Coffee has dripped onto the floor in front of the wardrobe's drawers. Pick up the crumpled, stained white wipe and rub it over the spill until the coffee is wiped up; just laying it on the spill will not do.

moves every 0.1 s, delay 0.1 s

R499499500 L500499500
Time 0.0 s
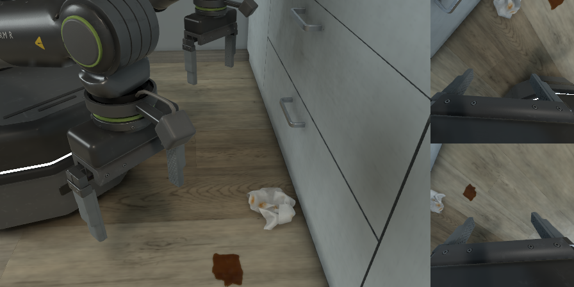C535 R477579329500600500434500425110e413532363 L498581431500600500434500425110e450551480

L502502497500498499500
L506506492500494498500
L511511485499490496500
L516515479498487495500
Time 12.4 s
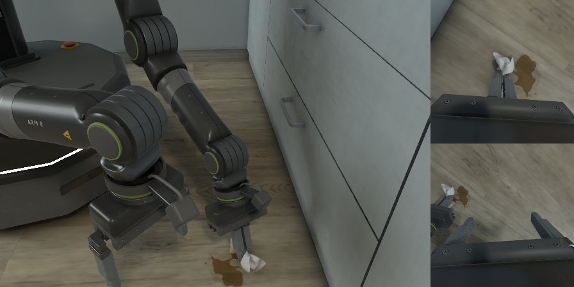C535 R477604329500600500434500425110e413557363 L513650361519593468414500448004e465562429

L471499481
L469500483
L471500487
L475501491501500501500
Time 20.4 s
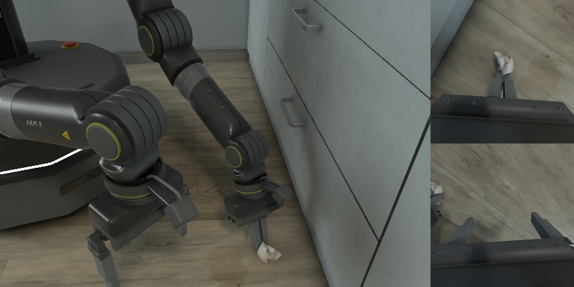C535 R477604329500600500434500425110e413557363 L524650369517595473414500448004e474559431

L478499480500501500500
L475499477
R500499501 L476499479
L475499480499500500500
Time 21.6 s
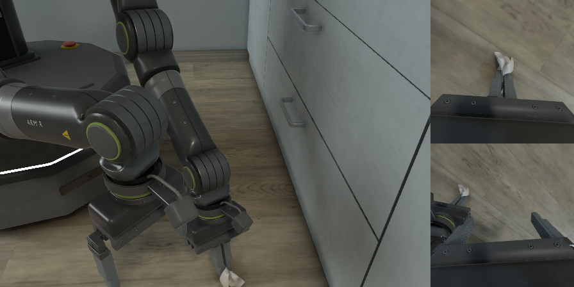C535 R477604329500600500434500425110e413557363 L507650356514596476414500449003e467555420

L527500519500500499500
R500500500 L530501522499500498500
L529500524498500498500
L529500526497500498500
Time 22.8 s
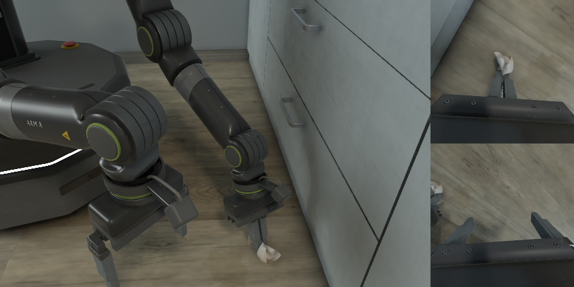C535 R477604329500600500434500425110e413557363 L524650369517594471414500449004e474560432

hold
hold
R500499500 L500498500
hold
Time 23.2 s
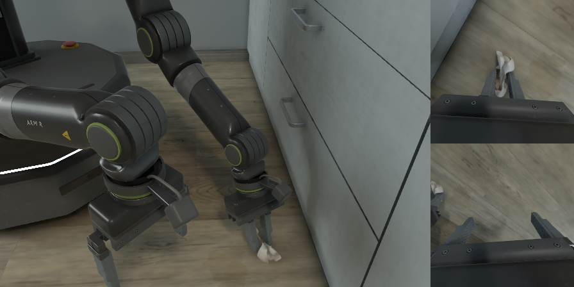C535 R477604329500600500434500425110e413557363 L524650369517594471414500449028e473560432

L500497500500500500540
L499489503500500500540
L496479507500500500540
L494468510500500500540
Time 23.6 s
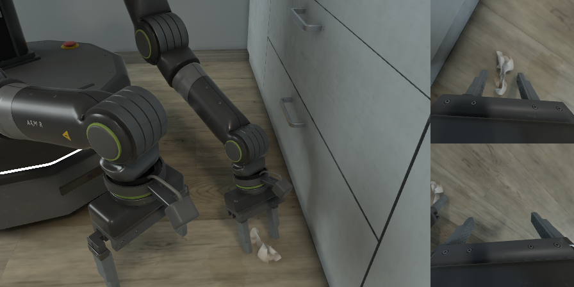C535 R477604329500600500434500425110e413557363 L523645371517594472414500449068e469564437

L493459512500500500540
L492457513500500500540
L492461512500500500540
L494468509500500500539
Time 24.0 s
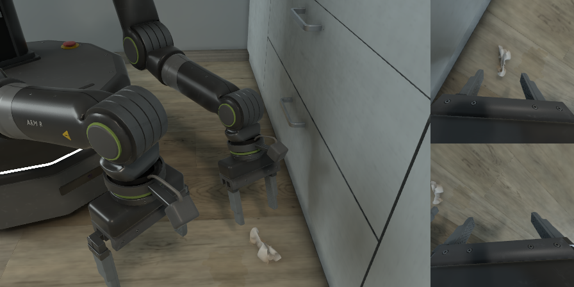C535 R477604329500600500434500425110e413557363 L520626377518594471414500449093e461570445

L495475507
L497486504
L499495501
hold
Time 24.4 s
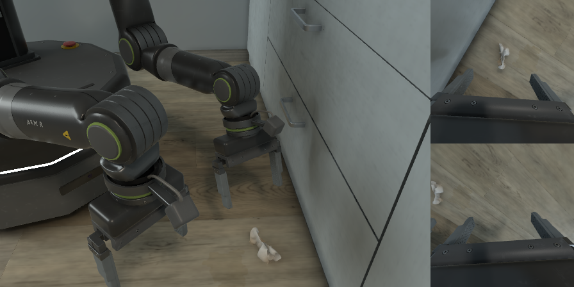C535 R477604329500600500434500425110e413557363 L519621378517594471414500449110e459571447

hold
hold
hold
hold
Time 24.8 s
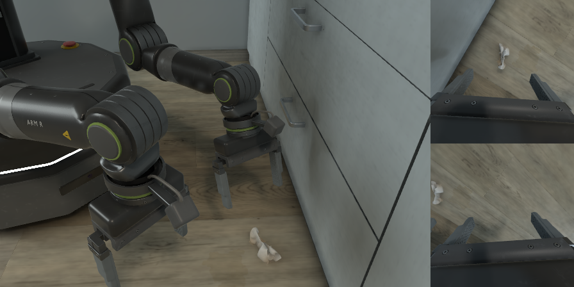C535 R477604329500600500434500425110e413557363 L519621378517594472414500449110e459571447

hold
hold
hold
hold
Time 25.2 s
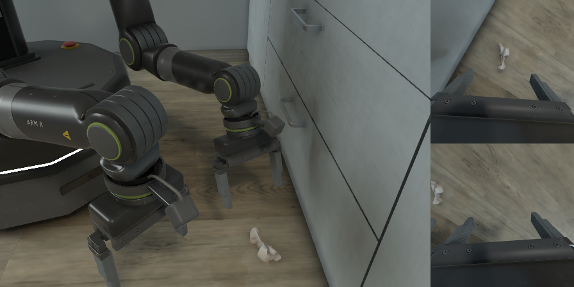C535 R477604329500600500434500425110e413557363 L519621378517594472414500449110e459571447

hold
hold
hold
hold
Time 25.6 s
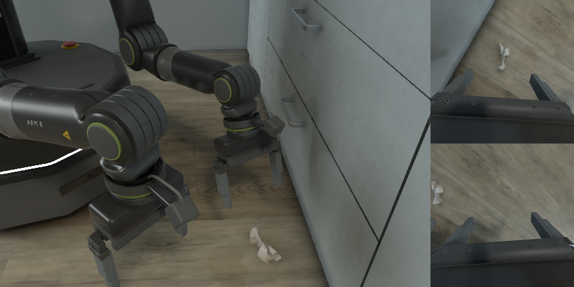C535 R477604329500600500434500425110e413557363 L519621378517594472414500449110e459571447

hold
hold
hold
hold
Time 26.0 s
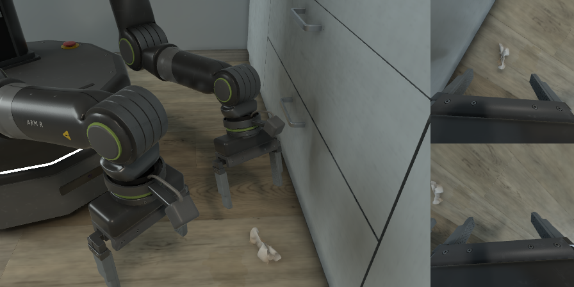C535 R477604329500600500434500425110e413557363 L519621378517594472414500449110e459571447

done
